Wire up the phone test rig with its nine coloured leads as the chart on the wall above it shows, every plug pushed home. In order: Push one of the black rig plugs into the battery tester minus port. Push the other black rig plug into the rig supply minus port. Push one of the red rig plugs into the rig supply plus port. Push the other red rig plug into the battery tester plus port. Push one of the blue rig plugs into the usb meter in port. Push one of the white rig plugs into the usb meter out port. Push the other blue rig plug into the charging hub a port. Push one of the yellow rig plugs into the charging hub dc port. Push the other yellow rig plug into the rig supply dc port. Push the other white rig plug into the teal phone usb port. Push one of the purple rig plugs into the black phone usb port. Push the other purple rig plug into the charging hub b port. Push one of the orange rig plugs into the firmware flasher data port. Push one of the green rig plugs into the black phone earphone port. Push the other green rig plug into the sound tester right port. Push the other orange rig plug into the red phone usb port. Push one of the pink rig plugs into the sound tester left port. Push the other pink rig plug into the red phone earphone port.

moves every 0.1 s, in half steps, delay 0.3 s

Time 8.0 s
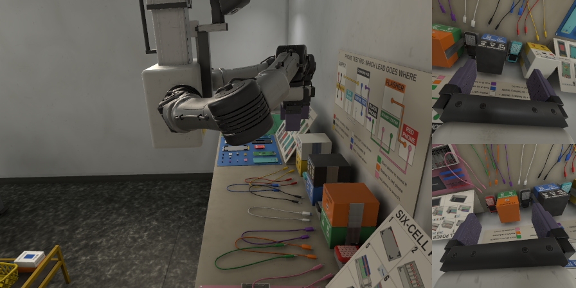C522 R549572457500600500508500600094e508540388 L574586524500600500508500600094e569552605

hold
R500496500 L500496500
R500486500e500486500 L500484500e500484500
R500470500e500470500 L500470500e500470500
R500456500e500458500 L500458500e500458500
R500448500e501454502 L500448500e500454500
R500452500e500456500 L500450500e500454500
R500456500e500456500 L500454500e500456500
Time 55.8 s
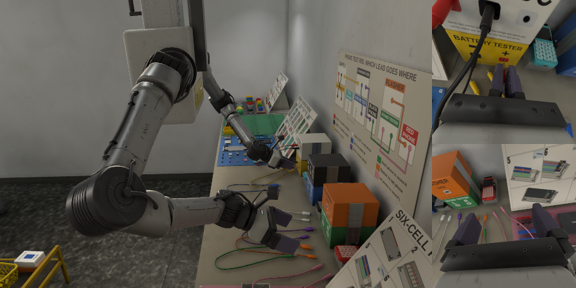C522 R540628407590544494493500400094e449567359 L580660567589544492491500400008e502592626

L517498502
L518498500
L521496498502500499500
L527494499501500497500
L529492498500500496500
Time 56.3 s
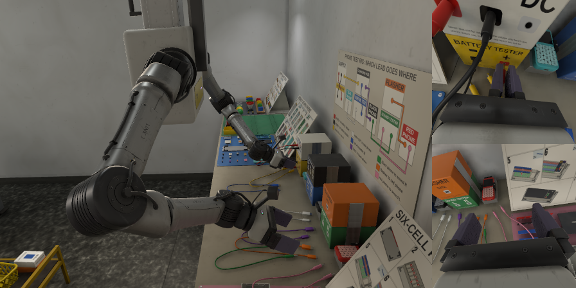C522 R540628407590544494493500400094e449567359 L582659567590544493492499400008e503592625

L527490499499500494500
L527490499
L527490499
L524492499
L518494500
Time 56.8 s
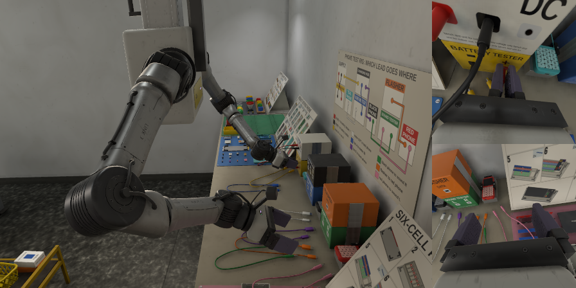C522 R539628407590544494493500400094e449567359 L585660567590544493492500400008e504592624

L507496501501500497500e506496499
L496500502501500502500
L494502501
L494502501
hold
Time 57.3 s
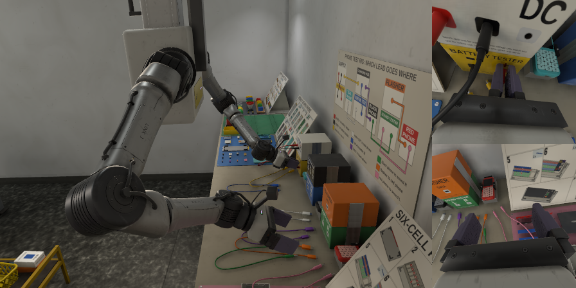C522 R539628406590544493493500400094e449567359 L586659567590544493492500400008e505592624

hold
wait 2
L498500501500500500500
L503498501500500500510
L505498502
hold
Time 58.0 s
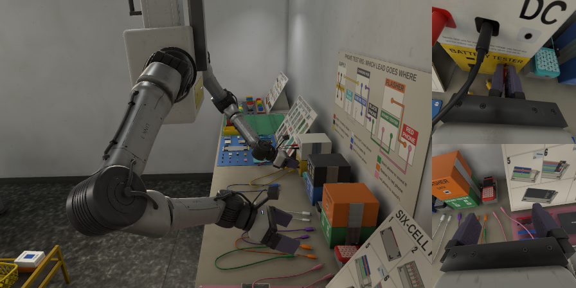C522 R540628407590544494493500400094e449567359 L586659567590544493492500400008e505592624

hold
hold
hold
L499498498
L487486498
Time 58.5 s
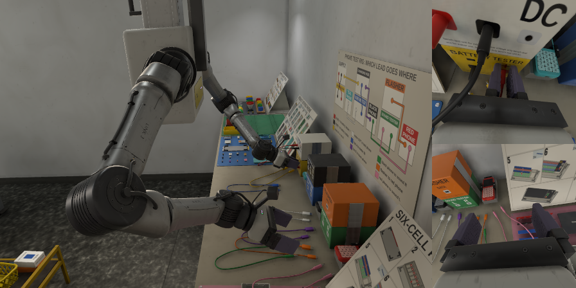C522 R540628407590544494493500400094e449567359 L586659567590544493492500400018e505591624

L475474491500500500532
L470478469
L470488443
L461478430
L450464431
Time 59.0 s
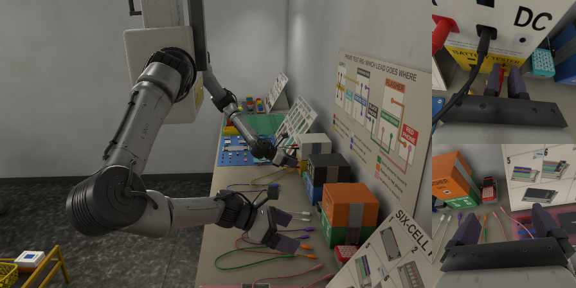C522 R540628407590544494493500400094e449567359 L584656566590544493492500400018e504590626

L437476434
L431502430500502500500
L428520425
L430522428500502500500
L445518443e485534463
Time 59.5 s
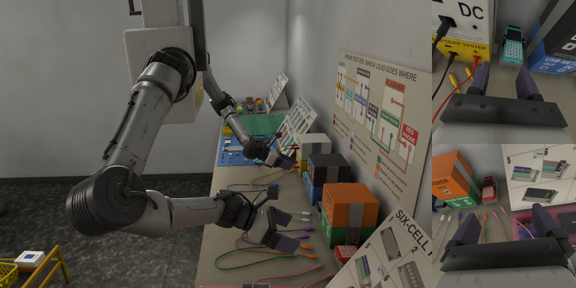C522 R540628407590544494493500400094e449567359 L572650550590544493492500400050e502595621

L461512462e492522472
L482506480
L494504494500502500500
hold
hold
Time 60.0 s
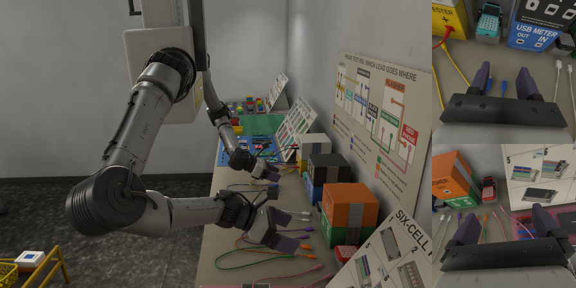C522 R540628407590544494493500400094e449567359 L556654533590544492491500400050e498605612

hold
hold
L499514498500500500471
L498528496500502500500
L496536493
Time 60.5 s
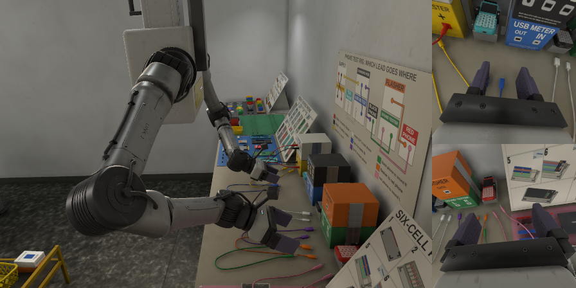C522 R540628407590544494493500400094e449567359 L555655532589544491490500401050e498605611

L496536493500502500500
L498532496500502500500
L497528499
L500522500
L500516500
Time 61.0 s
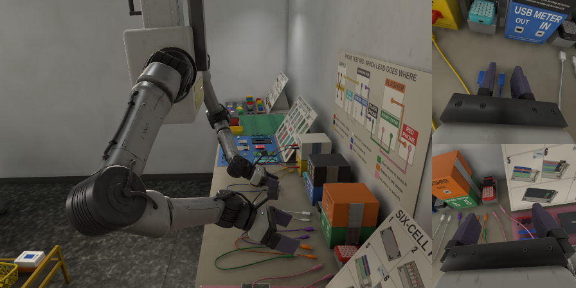C522 R540628407590544494493500400094e449567359 L555662531589544490488500401025e497607608

L500510500
L500504500
hold
L500500500500500500479
hold
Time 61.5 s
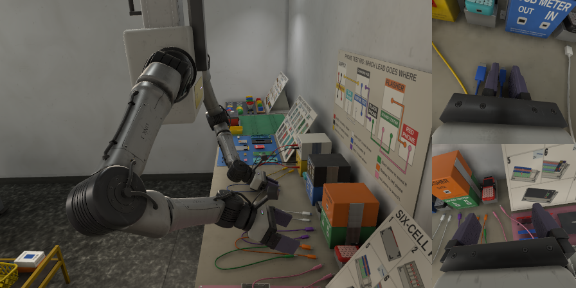C522 R540628407590544494493500400094e449567359 L555667531589543489488500401021e496609606

hold
hold
hold
hold
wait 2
L500482496
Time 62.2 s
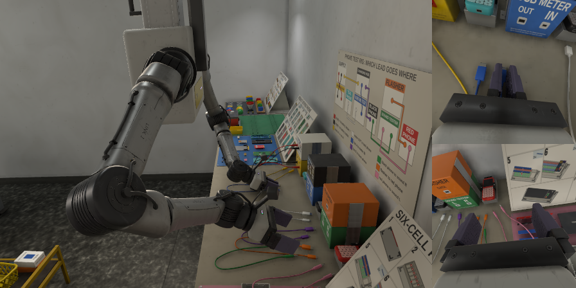C522 R540628407590544494493500400094e449567359 L555667531589543489488500401011e496609606

L502466487
L521466462500498500500
L542480435500496500500
L553486417500496500500
L553488417500496500500e541520424
L551490430
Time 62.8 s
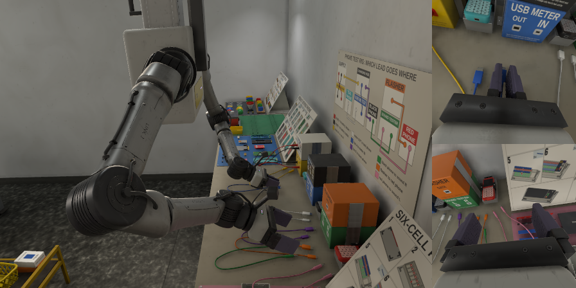C522 R540628407590544494493500400094e449567359 L556662528589544490488500401011e497609605

L550492444500498500500
L541496467
L532498488
L516500500
L505500502
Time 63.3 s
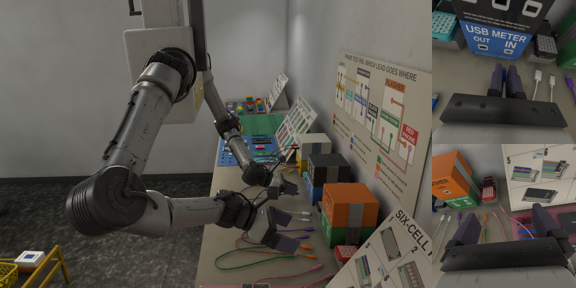C522 R540628407590544493493500400094e449567359 L570659509590543493492500400011e507614587

hold
hold
L512500501
L523500501
L522500499
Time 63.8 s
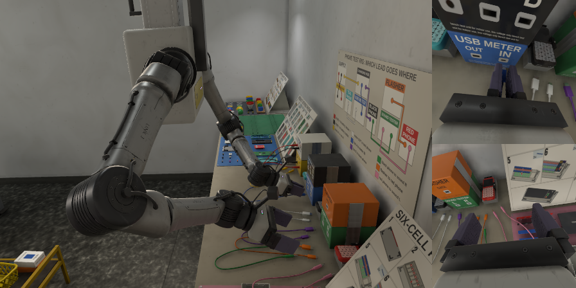C522 R540628407590544494493500400094e449567359 L575659507590544493492500400011e510613584

L513500500
L507500501
L509500500
L511498499499500498500
L515496499
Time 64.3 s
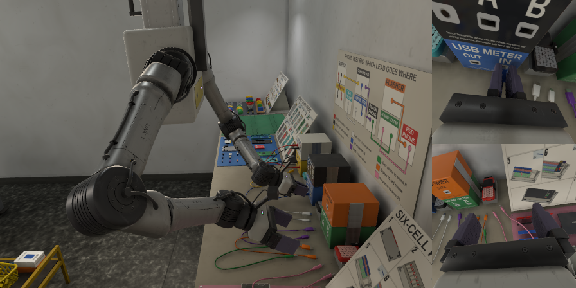C522 R540628407590544494493500400094e449567359 L579659507590544493492500400011e511613583

L520494499500500496500
L524492498
L526492498
L526494498
hold
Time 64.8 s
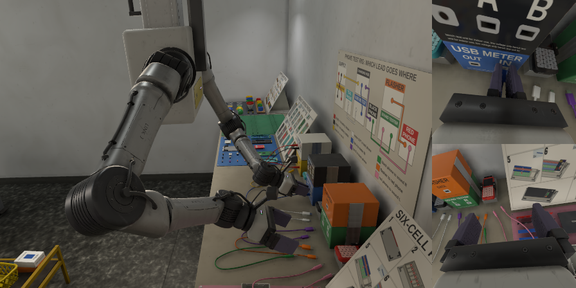C522 R539628407590544494493500400094e449567359 L580659507590544492492500400011e512613583

hold
L506498499499500498500
L496500500500500500500
L494502501
hold
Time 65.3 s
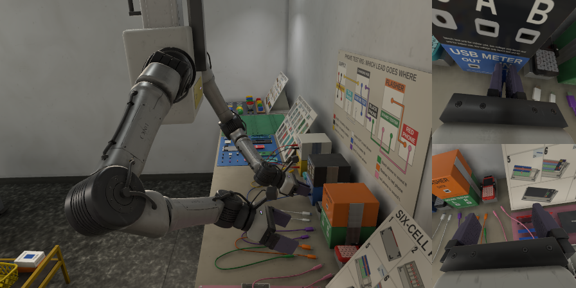C522 R539628407590544494493500400094e449567359 L581659507590543493492500400011e513612583

hold
L500500500
L504500500500500500510
L504498500500500500509
hold
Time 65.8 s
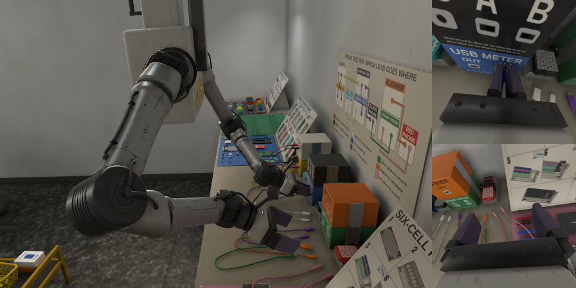C522 R540628407590544494493500400094e449567359 L581659507590543492492500400011e512613583

hold
hold
hold
L497498499
L491486500
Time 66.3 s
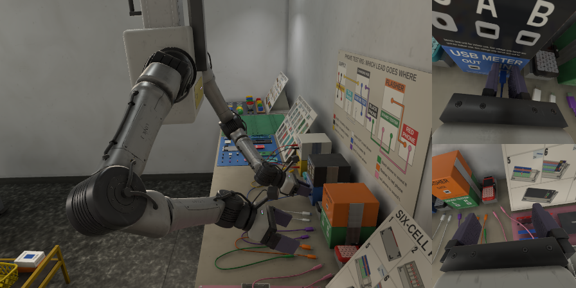C522 R540628407590544494493500400094e449567359 L581659507590543493492500400021e513613583

L485472497500500500529
L480472475500508500500
L477480449500518500500
L479494427500524500500
L484506418500526500500
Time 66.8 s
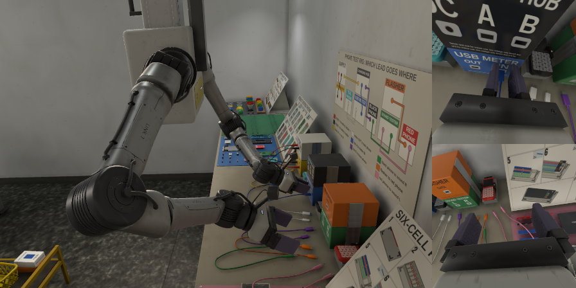C522 R540628407590544494493500400094e449567359 L579655506590543492491500400020e512612584

L488510431500522500500
L491506453500516500500e515496476
L493504479
hold
hold
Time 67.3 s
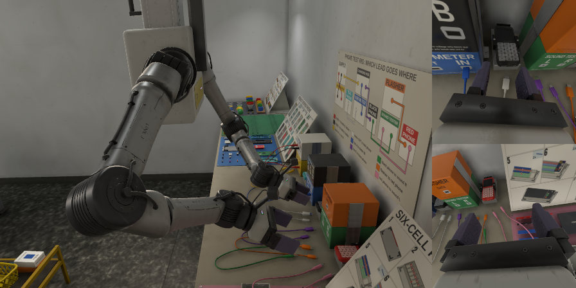C522 R540628406590544493493500400094e449567359 L575655488587543474472500404050e515613577

L500500500
L500502500498500501475
L499514498
L499528498501502502500
L498536496
L498536496501502502500
